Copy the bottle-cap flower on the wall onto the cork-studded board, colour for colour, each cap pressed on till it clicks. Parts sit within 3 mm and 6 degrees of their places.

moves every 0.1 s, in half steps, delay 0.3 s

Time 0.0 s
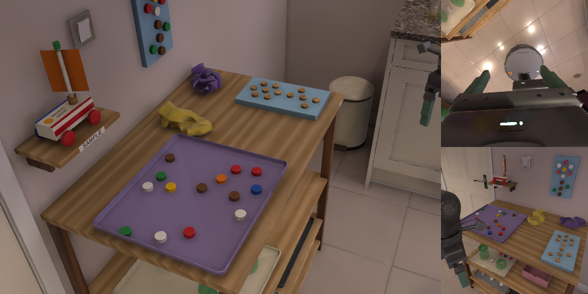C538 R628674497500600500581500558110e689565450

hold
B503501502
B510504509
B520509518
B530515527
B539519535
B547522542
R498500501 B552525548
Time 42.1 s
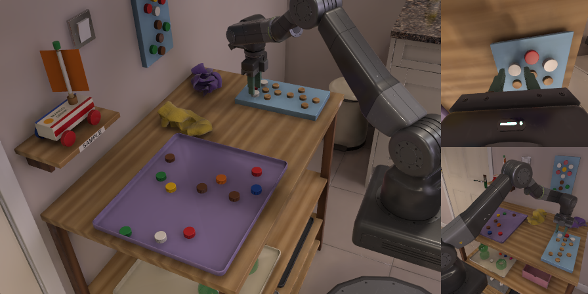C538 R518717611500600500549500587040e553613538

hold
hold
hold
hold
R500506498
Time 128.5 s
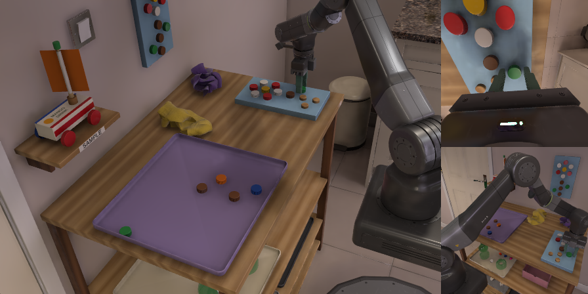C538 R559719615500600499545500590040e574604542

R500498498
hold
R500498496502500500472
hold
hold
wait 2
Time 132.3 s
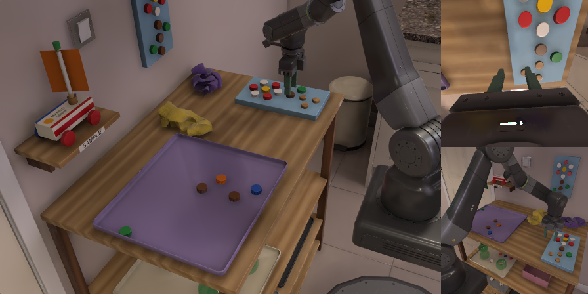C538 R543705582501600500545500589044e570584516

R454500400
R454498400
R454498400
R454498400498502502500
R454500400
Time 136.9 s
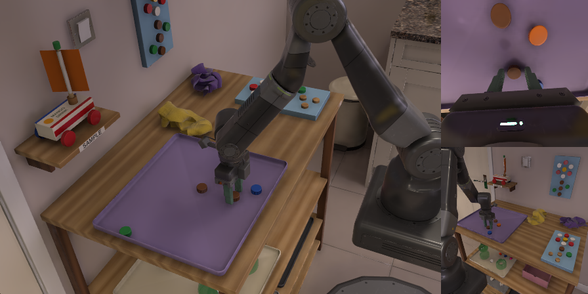C538 R496726485500600500549500587029e541588468

R502488500
R502470500
R504448504
R508426508
R516420528
R530428554
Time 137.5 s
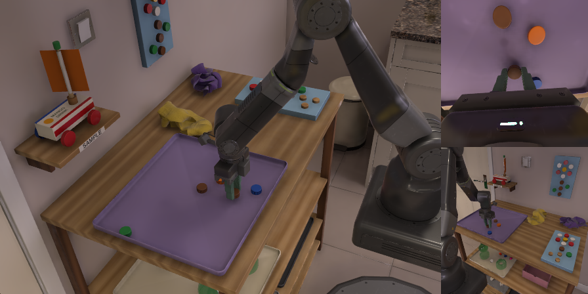C538 R496720485500600500549500587029e545585468

R542450578
R552476592
R554494598
R554498600
R554500598
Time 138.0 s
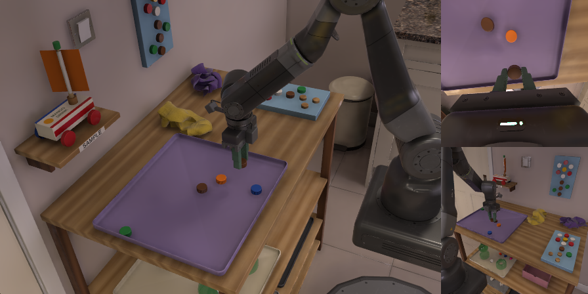C538 R505705501500600499548500587029e560576475

R556500598
R554500598
R554500598
R554500598
R554500598
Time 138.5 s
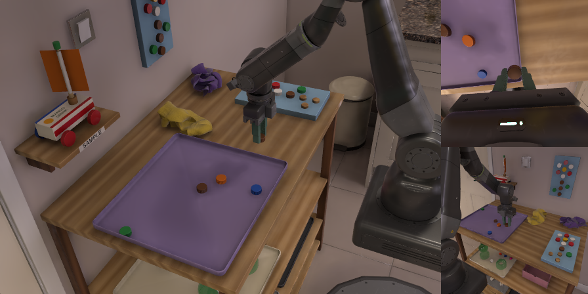C538 R518705525500600499549501587029e564576485

R554498598
R554498598
R554500598
R552500596
R552500596
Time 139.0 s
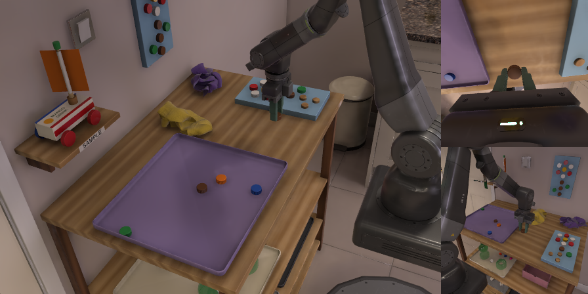C538 R533705555500600499549500587029e569579502

R554498596
R554498596
R552498596
R550504592
R546514582
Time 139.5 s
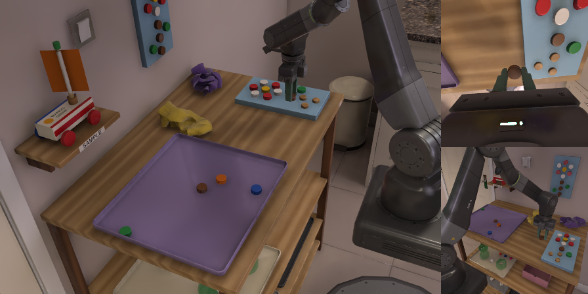C538 R548705581500600499548500587029e573584517

R536524562
R522532538
R512532518
R504526506
R502516498
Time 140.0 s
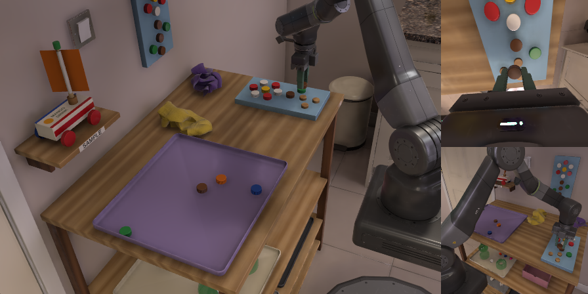C538 R558710601501600499549500587029e575593531

hold
hold
R500498498
hold
hold
hold
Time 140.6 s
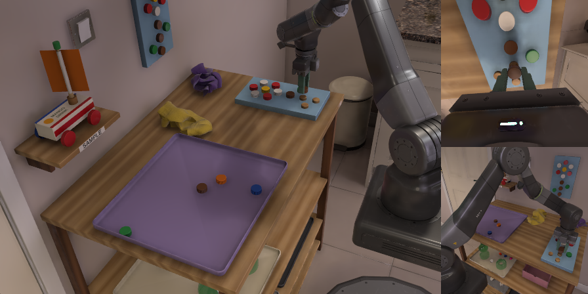C538 R559714602501600500549500587029e575595533

R500498496
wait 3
R500506496
R500516496
R500520496
R500520498
R500518498
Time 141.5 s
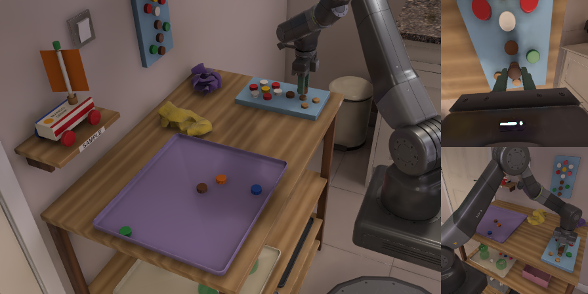C538 R559716602501600500549500587029e574596534

R502516498
R502516496
R500516496
R500512498
R500516498
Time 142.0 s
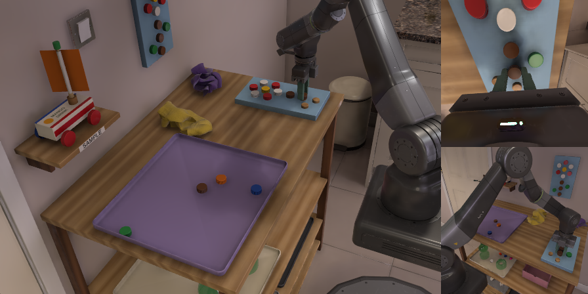C538 R559721602501600500549500587029e573598536

hold
hold
R500508498
R500502496
R500500496
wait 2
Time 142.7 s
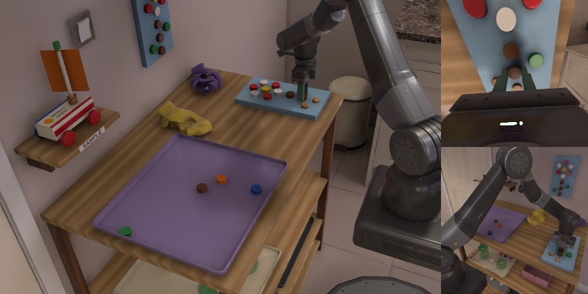C538 R559721602500600500549500587029e573598536

R500500498500500502511
hold
hold
hold
hold
hold
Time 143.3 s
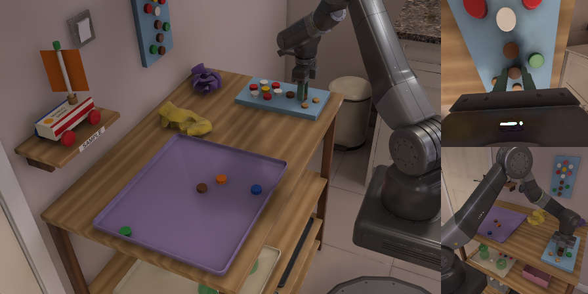C538 R559721602500600500549500587029e573598536

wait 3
R502498496
R502490496
R502476498
R500474498
R500484498
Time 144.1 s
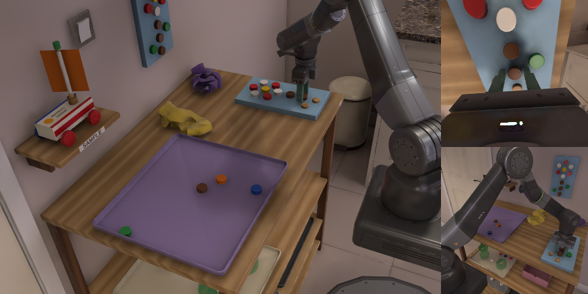C538 R559721602500600500549500587040e573598536

hold
hold
hold
R502498498500500500472
hold
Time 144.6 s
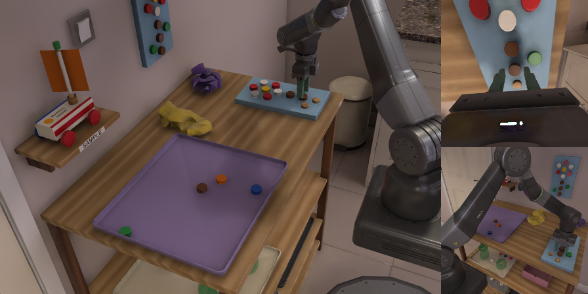C538 R559718602500600500549500587040e574596535

hold
hold
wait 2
R500504496
R500512496
R500516498
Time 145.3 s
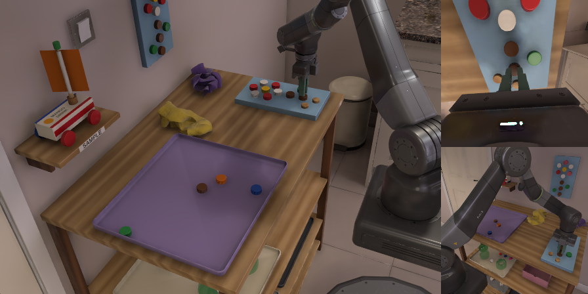C538 R559718602500600500549500587012e574596535

R500516498
R502522498
R502528498
R502530498
hold
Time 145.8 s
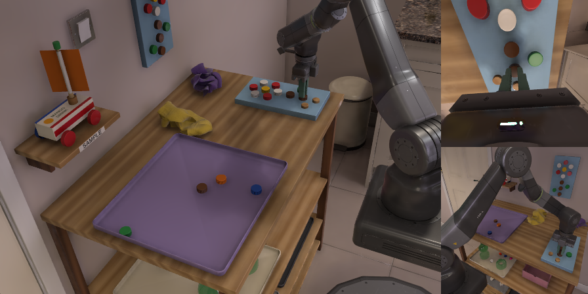C538 R559719602500600500548500587012e574597536

R500522498
R500512498
R502504498
R502496498
R502492498
hold
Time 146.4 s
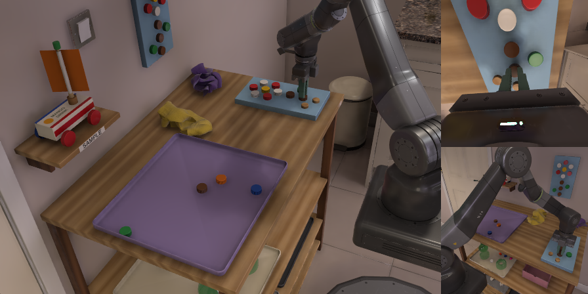C538 R559719602500600500549500587012e574597535

hold
hold
R500478496500502500532
R496458494500504500500
R484442480500510500500
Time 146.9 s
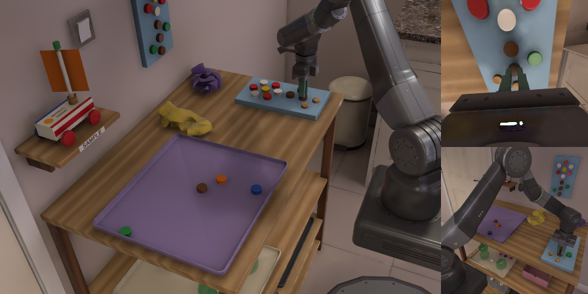C538 R559719602500600500549500587012e574597535

R468440462500516500500
R448454438500518500500
R432476422500520500500
R426490416500522500500
R426496414500522500500
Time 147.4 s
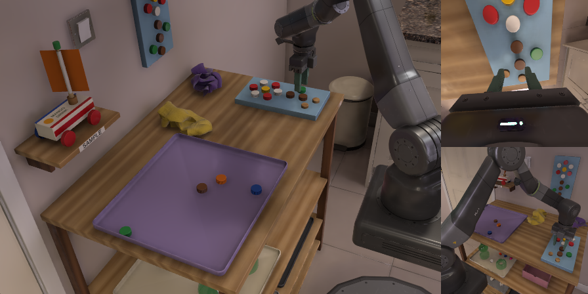C538 R554706596500600500556500583044e574589525

R426498414500522500500
R424498414500522500500
R426500414500522500500
R426500414500522500500
R426498416500524502500
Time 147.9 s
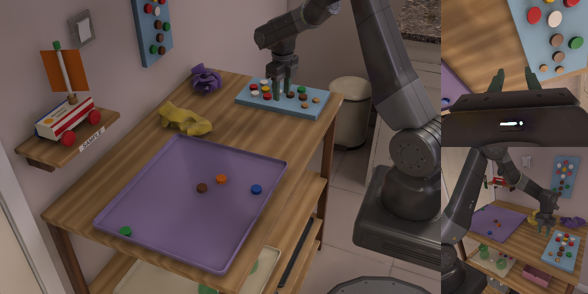C538 R533705574500600500572500570044e566584511

R426498416498524502500
R426498416498522500500
R426498414500522500500
R426498414500522502500
R426500416500522502500
